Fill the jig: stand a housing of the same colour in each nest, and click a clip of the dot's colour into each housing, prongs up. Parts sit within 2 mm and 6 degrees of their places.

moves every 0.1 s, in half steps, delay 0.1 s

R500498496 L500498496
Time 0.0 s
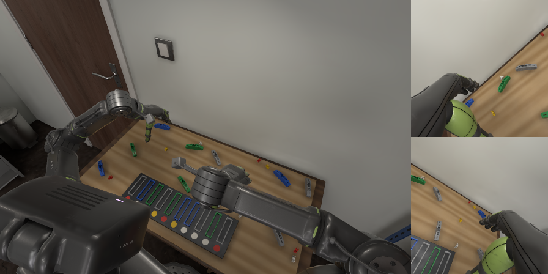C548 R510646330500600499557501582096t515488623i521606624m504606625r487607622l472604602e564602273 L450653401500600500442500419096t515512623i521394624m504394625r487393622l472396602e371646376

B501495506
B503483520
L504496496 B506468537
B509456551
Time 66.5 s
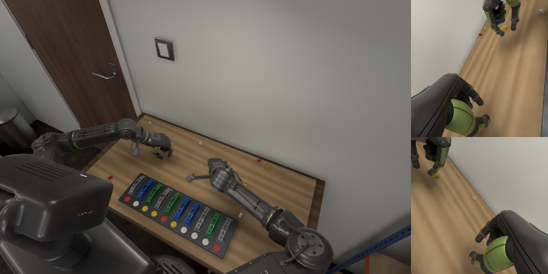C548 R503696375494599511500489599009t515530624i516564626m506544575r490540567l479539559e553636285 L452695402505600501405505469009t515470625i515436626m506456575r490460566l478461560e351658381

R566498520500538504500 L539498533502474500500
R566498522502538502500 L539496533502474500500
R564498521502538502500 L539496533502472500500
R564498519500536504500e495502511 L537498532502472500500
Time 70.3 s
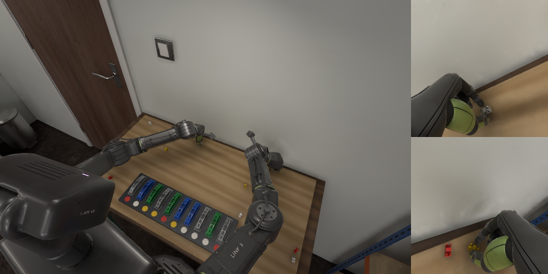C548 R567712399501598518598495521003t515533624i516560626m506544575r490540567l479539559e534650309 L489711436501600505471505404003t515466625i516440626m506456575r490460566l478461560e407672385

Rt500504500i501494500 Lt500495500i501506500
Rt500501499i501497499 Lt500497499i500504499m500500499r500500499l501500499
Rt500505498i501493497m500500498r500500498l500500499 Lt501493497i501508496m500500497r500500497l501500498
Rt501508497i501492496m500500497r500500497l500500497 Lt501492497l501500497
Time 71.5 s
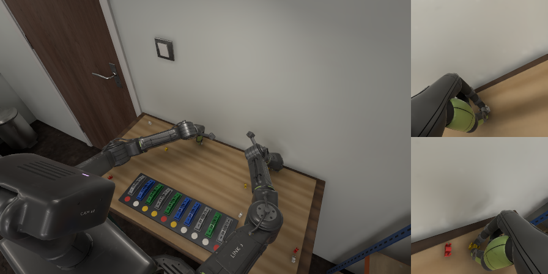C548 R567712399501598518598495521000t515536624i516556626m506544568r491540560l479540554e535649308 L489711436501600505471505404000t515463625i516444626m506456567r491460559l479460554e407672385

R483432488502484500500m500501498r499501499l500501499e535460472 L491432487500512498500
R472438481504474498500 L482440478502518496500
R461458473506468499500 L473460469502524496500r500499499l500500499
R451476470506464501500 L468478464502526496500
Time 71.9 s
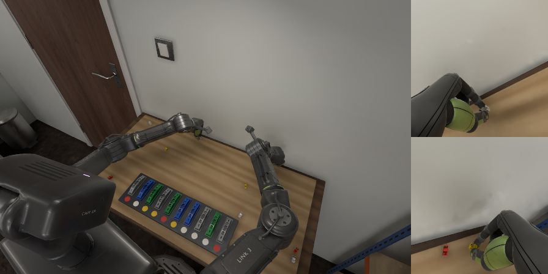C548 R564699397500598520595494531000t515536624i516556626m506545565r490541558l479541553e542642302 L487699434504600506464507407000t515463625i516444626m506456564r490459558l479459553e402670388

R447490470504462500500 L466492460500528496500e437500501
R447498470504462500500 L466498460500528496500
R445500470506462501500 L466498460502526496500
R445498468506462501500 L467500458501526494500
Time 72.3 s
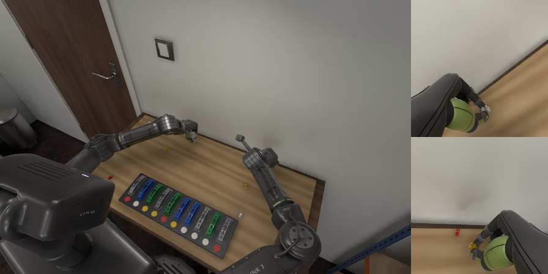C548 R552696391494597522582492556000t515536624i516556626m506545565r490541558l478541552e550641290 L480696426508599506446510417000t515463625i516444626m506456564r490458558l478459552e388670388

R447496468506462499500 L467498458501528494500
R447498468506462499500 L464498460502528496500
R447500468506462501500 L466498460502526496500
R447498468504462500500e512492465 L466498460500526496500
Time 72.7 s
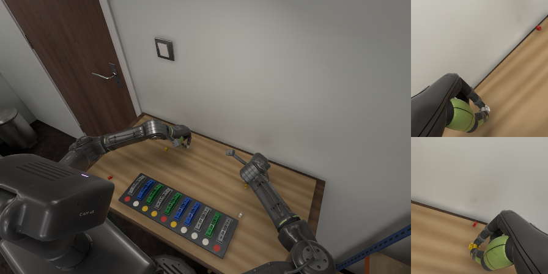C548 R540696384488596524563488577000t515536624i516556626m506545565r490541558l478541552e554642279 L473696417513599506430513430000t515464625i516444626m506456564r490458558l478459552e374670386

R447498468504462500500e509492471 L466498460500528496500
R447498470506464501500e507496475 L466498460501528494500
R447500470506464501500 L466498460501526494500
R447498470506462499500 L466498460500526496500
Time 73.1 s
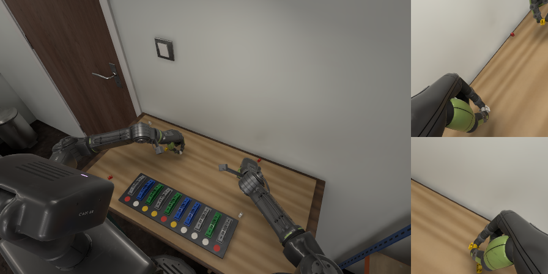C548 R528696377481595524538485591000t515536624i516556626m506545565r490541558l478541552e557641272 L466696409517598505418517446000t515464625i516444626m506456564r490458558l478459552e361666384

R447498468506462499500 L466498460502528496500
R447498468506462501500 L466498462502528496500
R447498470504462500500 L466498462501526494500
R447496470506464501500 L466498460501526494500
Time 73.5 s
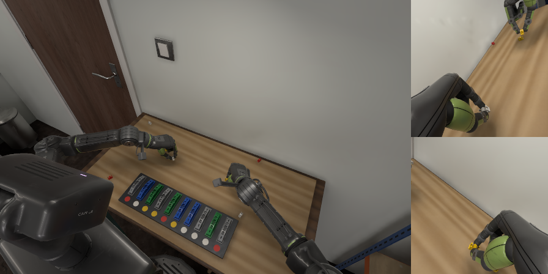C548 R517697370475594521511481598000t515536624i516556626m506545565r490541558l478541552e558640268 L458696401521598503409521464000t515464625i516444626m506456564r490458558l478459552e350660380

R445498470506464499500 L466498460500528496500
R445500470504462498500e501466510 L466500460500528496500
R447498470504462500500 L466500460502526496500
R447498470506462499500 L466498460502526496500
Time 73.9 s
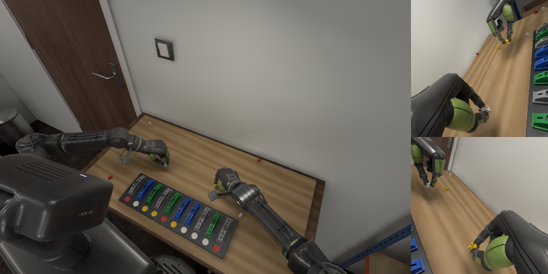C548 R504697364470594517483477596000t515536624i516556626m506545565r490541558l478541552e558635268 L451696392525597499404525484000t515464625i516444626m506456564r490458558l478459552e341652376

R447498470506462499500 L468496460500528496500
R447498470506462499500 L468498460500528496500
R445500470506462499500 L468498460503528494500
R445500468506462501500 L468498460503528494500
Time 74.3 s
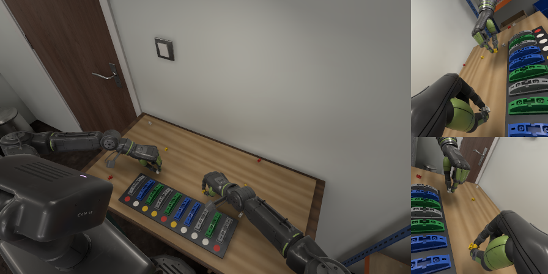C548 R493696357466593512456473586000t515536624i516556626m506545565r490541558l478541552e558635269 L444696384527596495404528504000t515464625i516444626m506456564r490458558l478459552e335645372

R445498470504462500500 L466498460502526496500
R449498470504462498500 L468498460502528496500
R453500472506464499500 L472498465500528496500
R458502477506466499500 L475500471500526496500
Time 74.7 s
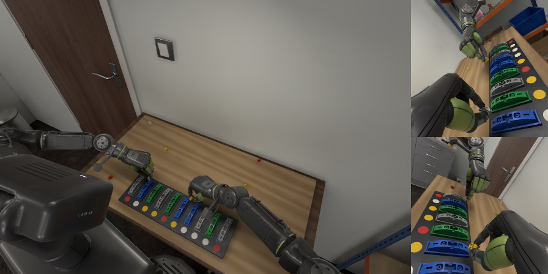C548 R481696351464593505434471569000t515536624i516556626m506545565r490541558l478541552e557643272 L436696375529595492408531524000t515464625i516444626m506456564r490458558l478459552e331637369

R468508482504470500500 L481506476500522496500
R480514486502478500500 L488512483500516496500
R489520491502488500500e495512509 L493518489502510498500
R494516495502494500500 L497516494
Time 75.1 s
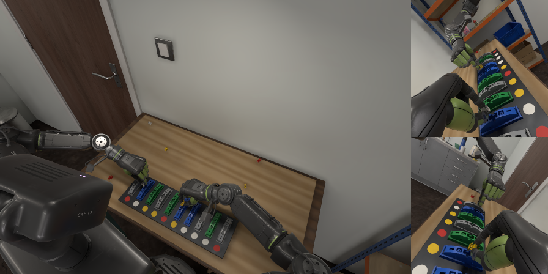C548 R473698347464593500420469551000t515536624i516556626m506545565r490541558l478541552e554649276 L432698370531594487414533539000t515464625i516444626m506456564r490458558l478459552e330635368

hold
L500498496500500500500
hold
L500498498
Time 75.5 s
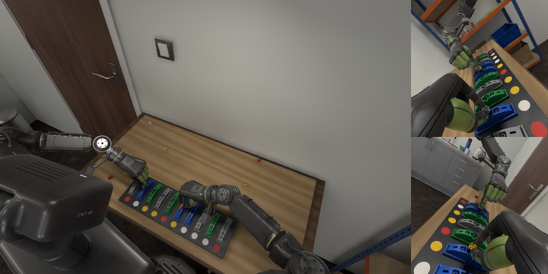C548 R473701346463593500419468549000t515536624i516556626m506545565r490541558l478541552e554650277 L432700370531594487415533540000t515464625i516444626m506456564r490458558l478459552e330636369

hold
hold
R502500496 L502498498
hold
hold
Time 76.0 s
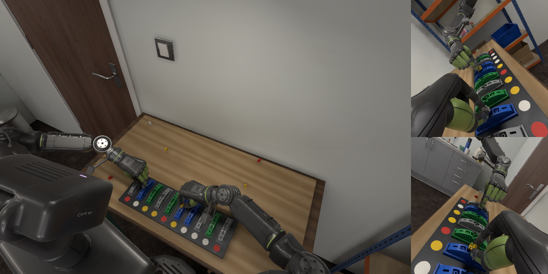C548 R473701346464593500419468549000t515536624i516556626m506545565r490541558l478541552e554650276 L432700370531594487415533540000t515464625i516444626m506456564r490458558l478459552e331637369

hold
R500502500502500502500 L500502498499500494500
R500506500502502504500 L498506500495498489500
R500506500 L498506500497496492500
R500506498 L498506498
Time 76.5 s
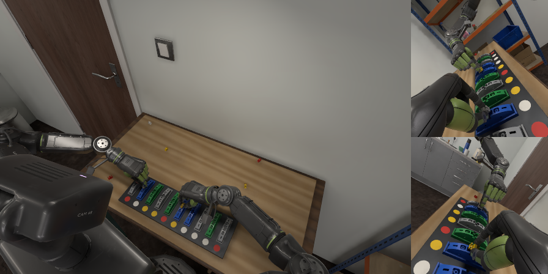C548 R473702347462593500420467549000t515536624i516556626m506545565r490541558l478541552e554652276 L432701370535593486416537539000t515464625i516444626m506456564r490458558l478459552e330636369

R500504496 L498504498500500500500
R502502496
R504498496500500498500 L498498500502500502500
R502498496498500496500 L498498498504500504500
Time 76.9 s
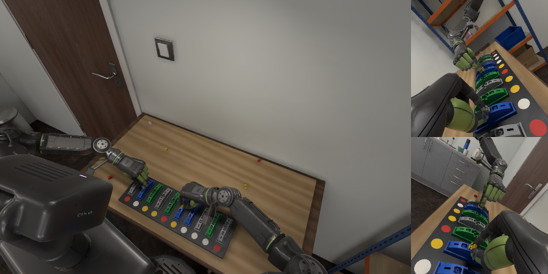C548 R473703347462592501420467550000t515536624i516556626m506545565r490541558l478541552e554653275 L432702370536592486416539538000t515464625i516444626m506456564r490458558l478459552e330636368

R500500496495500491500 L500500496505502509500
R496500498493500487500 L502500496506502515500
R494498501492500483500 L507500495510500517500
R492500503490498481500 L509498493512500519500
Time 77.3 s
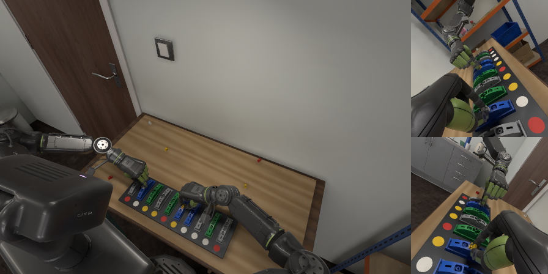C548 R473703346468595498418473551000t515536624i516556626m506545565r490541558l478541552e554649278 L431703370529595488414532540000t515464625i516444626m506456564r490458558l478459552e331637369

R492500501492498483500 L507498493510500517500
R494498499493500487500 L505500494507498513500
L504498496
R500498498 L502496498502500502500
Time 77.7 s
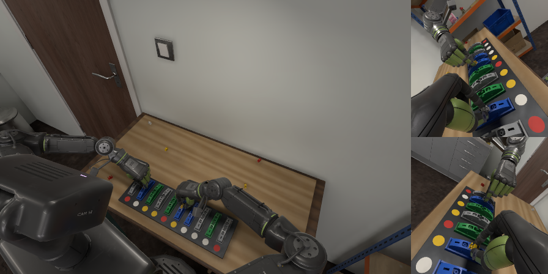C548 R472704347480598491415487551000t515536624i516556626m506545565r490541558l478541552e552642286 L432703370518598495411518541000t515464625i516444626m506456564r490458558l478459552e332641370

hold
hold
Rt502505499i501494498r500501499 Lt501493498i501507498
Rt500502500i500498500r500501500 Lt500498499i500502499
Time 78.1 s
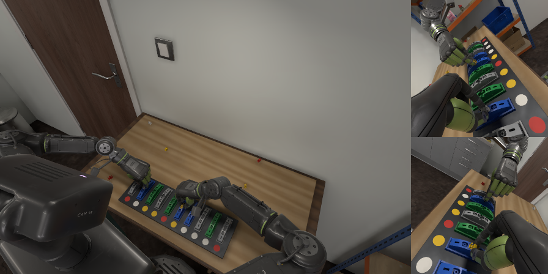C548 R472704347481598491415488552000t515536624i516556626m506545565r490541558l478541552e552642286 L432703370517599496411517542000t515464625i516444626m506456564r490458558l478459552e333641371

Rt500499500i500501500r500499500 Lt500501500i500499500
Rt500497500i500503500r500499500 Lt500503500i500497500
Rt500495499i500505499 Lt500505500i499495500
Rt500493500i499509499m500500502r500500503l500498502 Lt500507500i499492500m500501504r500500503l500501503
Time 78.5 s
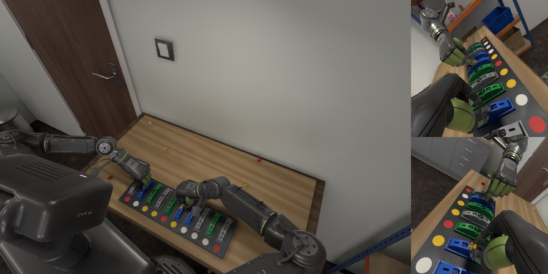C548 R472704347480598491415488552002t515534624i516557626m506545565r490541558l478541552e552642286 L432703370517599496411517542001t515466625i516443626m506456564r490458558l478459552e333641371

Rt500497500i499506500m500499506r500500504l501498503 Lt500504500i499494500m500500504r500500504
Rm500499506r500499503l500499505 Lt500501500m500500503r500501503
Rm500501504r500500502 Lm500500502r500500502l501502503
Rm500500502r500500502l500500503 Lm500500502r500500502
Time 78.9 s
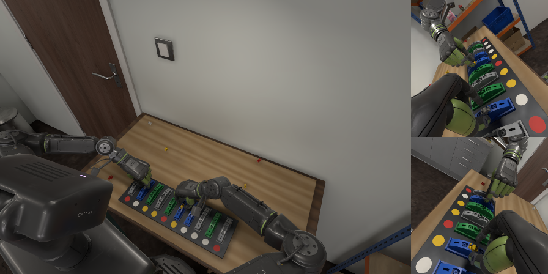C548 R472704347480598491415488551010t515529624i515565626m506544570r490541561l479539556e552642286 L432703370517599496411517542010t515471625i515436626m507456568r490459561l478460555e333641371

Rm500500502r500500502 Li500501500m500500502r500500502l501501503
Rr500500502l501500502 Lm500500502r500500502
R500496496m500500502r500500502 L500496496m500500502r500500502
R500494496r500500502 L500494496m500500502r500500502l500499501
R500492498 L500492498m500500502
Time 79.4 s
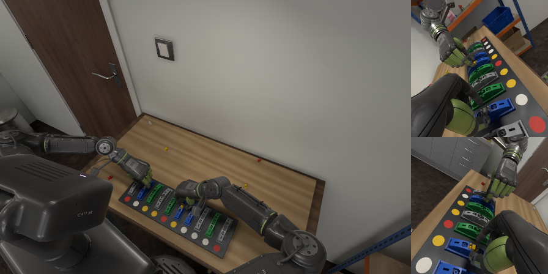C548 R472704347480598491415488552009t515530624i515564626m507544573r490541564l479539559e552642286 L432703370517599496411517542009t515470625i515436626m507457571r490459564l479462558e333641371

R504482498500500498500e502482500 L498482500500502500500m500500502r500501501
R510470497500502498500e505476494 L492472501500504500500m499500502r500501501
R531466494502504496500e513474475 L477470505502510502500
R553472490505506494500e519482456 L458474511502518504500
